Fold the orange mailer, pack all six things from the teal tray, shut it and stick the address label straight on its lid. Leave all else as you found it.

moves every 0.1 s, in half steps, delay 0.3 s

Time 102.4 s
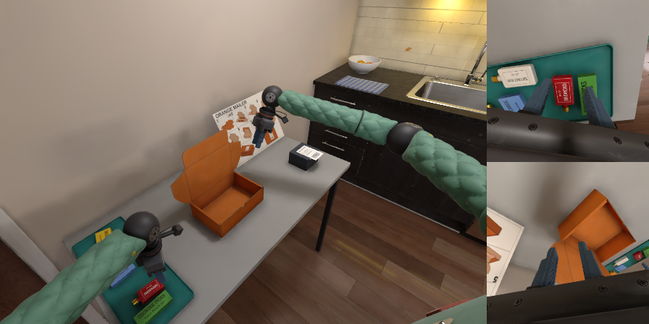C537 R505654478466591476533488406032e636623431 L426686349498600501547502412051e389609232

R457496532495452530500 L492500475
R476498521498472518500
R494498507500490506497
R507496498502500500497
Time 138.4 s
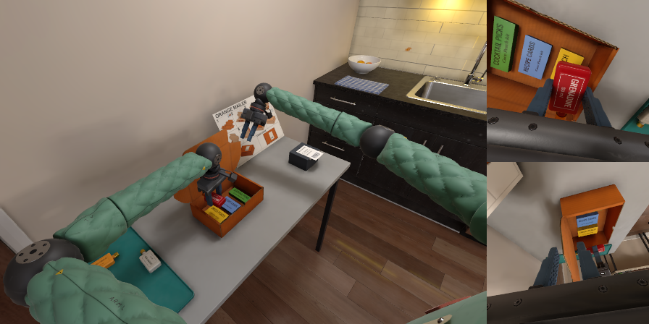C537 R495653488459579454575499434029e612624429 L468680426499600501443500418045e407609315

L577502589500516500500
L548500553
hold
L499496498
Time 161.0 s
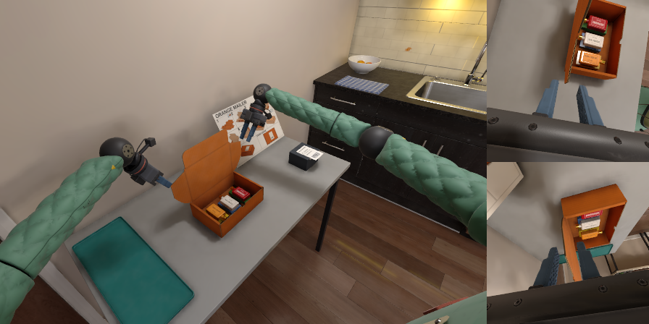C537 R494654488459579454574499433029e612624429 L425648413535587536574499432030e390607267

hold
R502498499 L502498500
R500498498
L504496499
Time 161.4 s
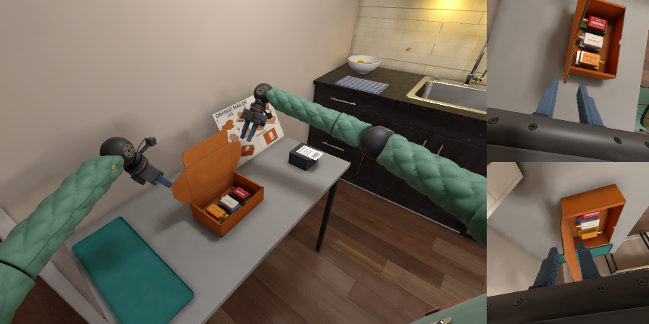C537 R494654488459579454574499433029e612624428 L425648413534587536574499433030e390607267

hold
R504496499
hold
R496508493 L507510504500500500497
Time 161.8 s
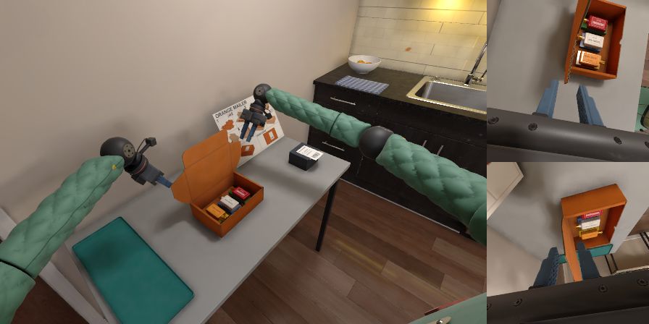C537 R494654488459579454574499433029e611624428 L425648413534587536574499433030e390607267

R480530481 L515532514500500500497e506512534
R469546474500502500497 L519550521
R466550471498500500500 L520556526500500498500
R477538478498500500500 L516542518500500498473
R491514487500500500474 L509516506
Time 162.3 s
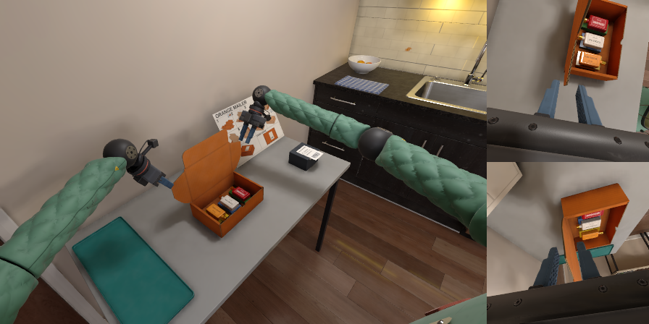C537 R490659485459579454574499433029e609627427 L427653416534587536574499432027e390608270

hold
R505494497
R505496495500514500500 L507496496498486501500
R512496486500536500500e546518505 L516496492498464501500
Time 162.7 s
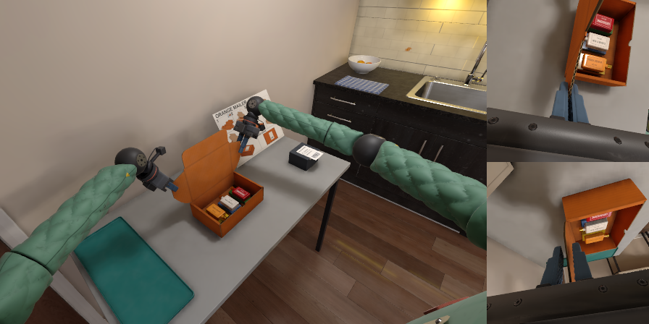C537 R486666482460579453574498433005e607630426 L429661419536586536574498432002e391611273

R517496480502552500500 L525496490500448502500
R516494477502556500500 L528496488500442502500
R512496476500556498500 L527496492498442500500
R506496475500556498500 L526498494498442500500
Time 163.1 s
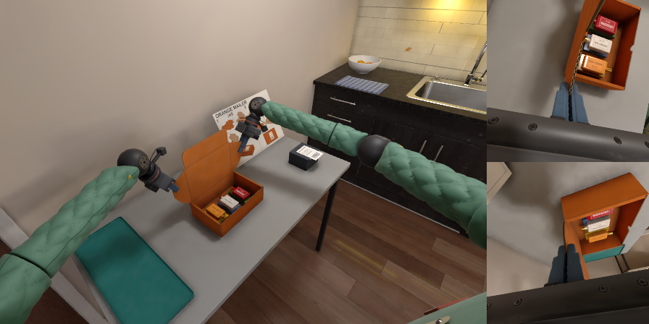C537 R487666481452579462561498420002e621634428 L431660418528587541585498447002e390609269

R504496474500556498500 L528498497498442500500
R507496473500556500500e537498501 L529496499498442500500e505494545
R505498472500556500500e526492502 L530498503498444500500
R501496473500556498500 L529498507498442501500
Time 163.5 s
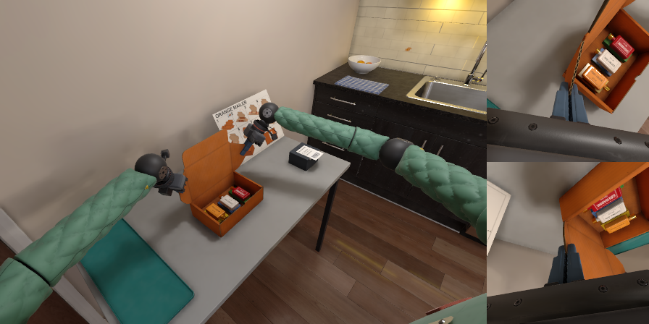C537 R489665476441579486522499402002e637637428 L436660416507587549599498488002e390608269

R496496474500554500500 L527498509500444502500
R496496474500554500500 L527498509500444500500
R496498474501552502500 L527498509502444500500
R494500474503552505500 L529500509505444505500e525508581
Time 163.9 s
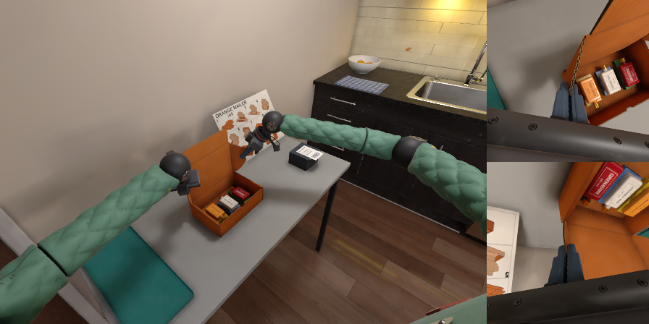C537 R490665471440580510483499401002e643635428 L441660416488587547596499527002e392607276

R499506473507548512500 L532506506510450511500e526510577
R507512471513542522500 L535512499518456517500e525518566
R516520471521528532500 L538522489527470525500e519528548
R523526475530512538500 L538530479532486535500e516534535
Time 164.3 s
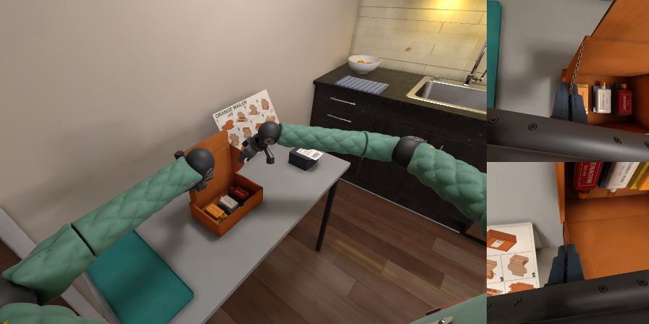C537 R488666466448578535444500417002e642635428 L446660418467586539576500565002e396608290

R526532480533502539500 L533534473533498539500e513536524
R525530484531496534500 L529534474530504538500e515534524
R522530487530494530500 L524534477524506535500e513506530
R515520491518494519500 L514520485515504522500e513488530
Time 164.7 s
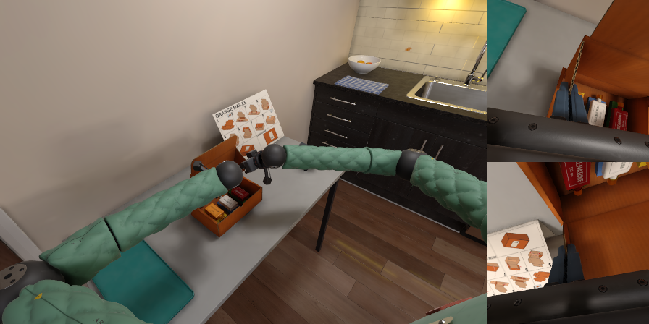C537 R491671459441554560428497431002e651654421 L454666415441565547560497580002e400613300

L506506493e508490518
R503500497500500500500 Le504498509
hold
hold
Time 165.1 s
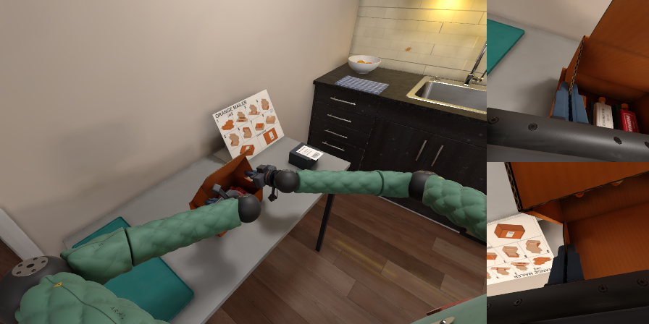C537 R495676457431531565431497428002e658665414 L458672411431545558563497578002e401613303

L502496499500498500514
hold
hold
hold
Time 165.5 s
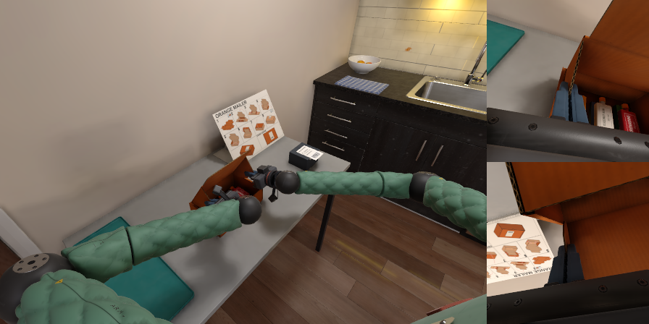C537 R495676457431531565431498428002e659665414 L458672411431544558563497577002e401612304

L505494495500502500500
R502500499500500502500 L526478469496506501500
L544458439490512500520
R503500497501500502500 L519452433480526489500
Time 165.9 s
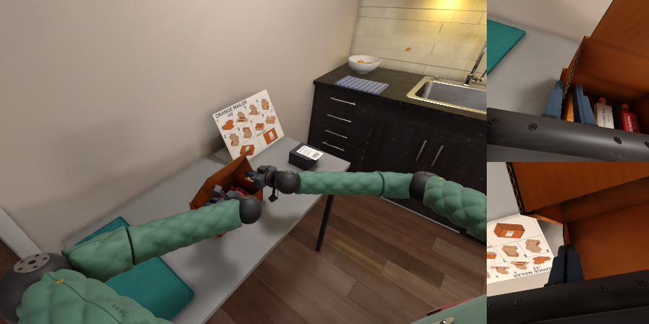C537 R495676457431531565431498428002e659665414 L458672411431544557563497578016e401612304

L479456437471538476500e453448367
R501500496500498502500e494500500 L459458442466544471514e455442342
R500500498501498502500e497506497 L461452449460550471500e468442348
R502500499e496514493 L472444464456554477508e483448386
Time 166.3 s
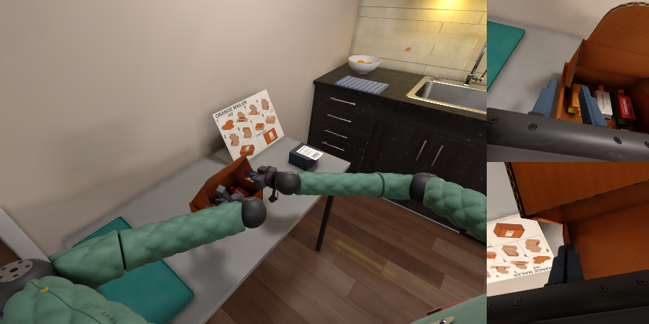C537 R495676457430529566431497428002e659667413 L462665400442554561573501568036e394605287

R504500499501500504500e495512495 L494436492454558484500e498446452
R504502499e497510495 L513434516452562494507
R506502501501500504500 L522434526451564500500
R504502499501498504500 L524430529450564502508
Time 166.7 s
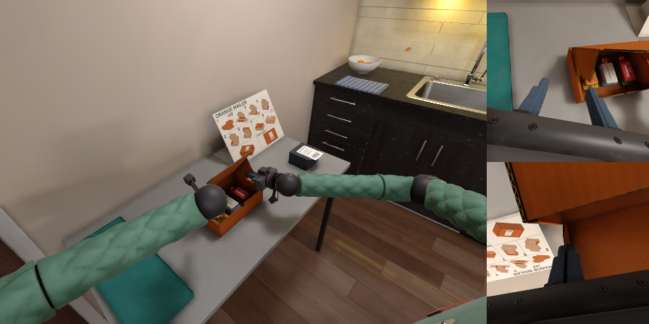C537 R495677457430528566431498428002e660668412 L454654391477580555594503535058e390592263

L524430529450564502500
R501500496501500502500 L527432532451564500505
R501502496501500504500 L536442546456558495500
R503502497501498504500 L550458564461550490500
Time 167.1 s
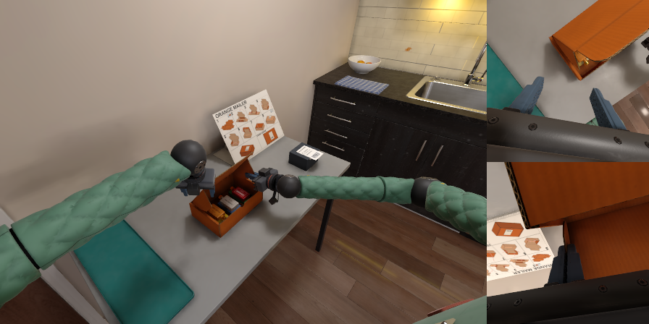C537 R495678457429525566432497427002e660670411 L458641396497596528599507486073e393580277

R503500497 L564480580471534484500e556494638
R503500497500498502500 L573498588481518479500e558510630
L574504591485514478500
R503500497500498502500 L570510592487514478500
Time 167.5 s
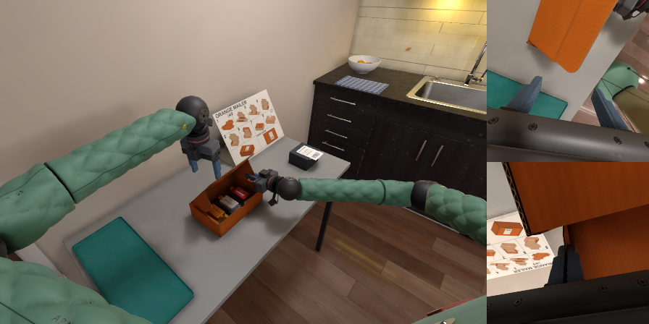C537 R495678456429522566432497427002e660672410 L465630406506600499586495450078e401575296

R503502495501498504500 L554528588488510481500
L535552583491508485500
R503500495500500502500 L502576566496504493500
R501500494500498502500 L479580542e528552544
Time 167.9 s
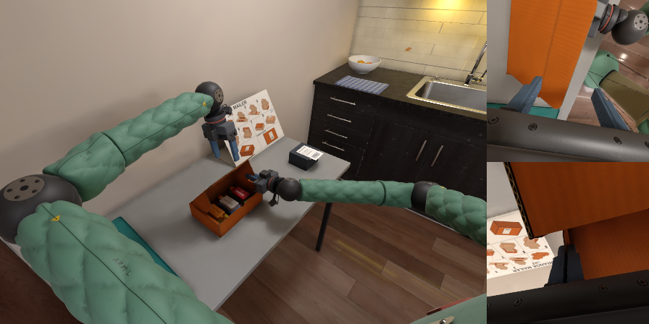C537 R496679456428520566432498427002e661674409 L483632428522596481575471441078e417580327

R501500496 L481552518e516532525
R501498496 L491514502
hold
L499496498502500500500
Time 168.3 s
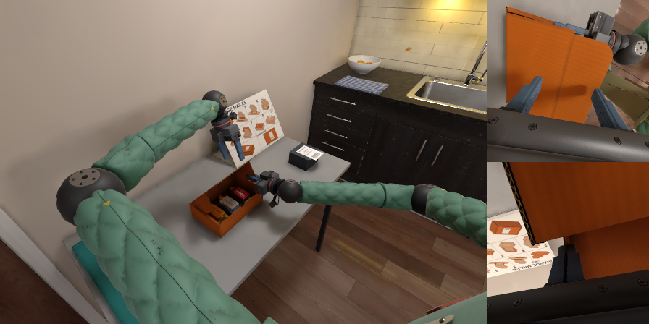C537 R496679456427518566432497426002e661675408 L484646441527593476571464440078e422588335

L503502495
L514516485500502500500
L524530477500504500500
L524538477
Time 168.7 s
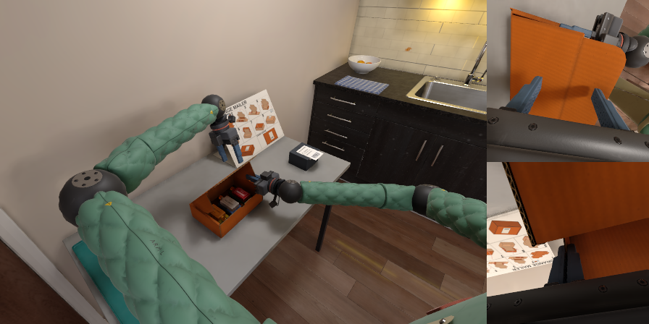C537 R496679456427518566433497426002e662675408 L483648442526594478572465439078e422589335

L519542480503502503500
L512546486510502511500
L504544491516500518494
L499532496521500524500
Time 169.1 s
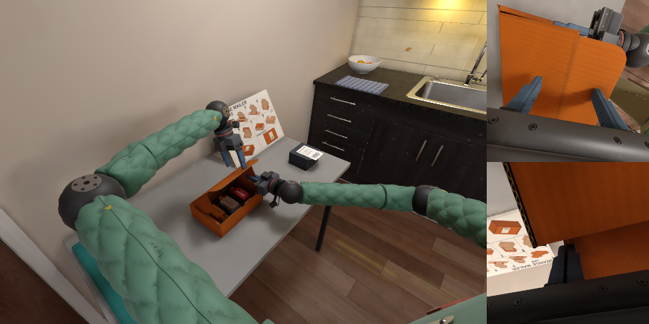C537 R496680456427517566433497426002e662676407 L487654438526594477571465438078e421591334

L498522500524500529487
L496516501523500531500e509474506
L496514499524502529493
L496514501524502529500
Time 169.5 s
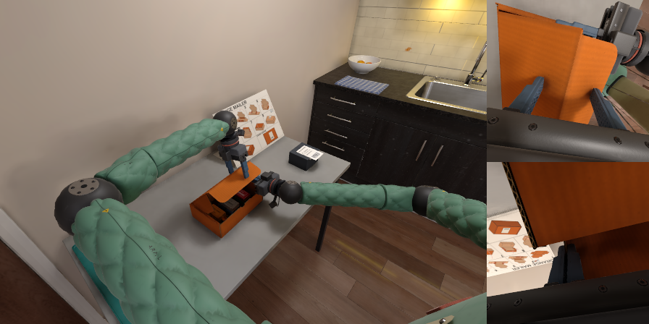C537 R496680456427517566433497426002e662676407 L488662437513599490574483435068e419590332

L496514501522500526492
L493514502524500527500
R498494500498502500514 L496512499521500524500
L496510499511500515500
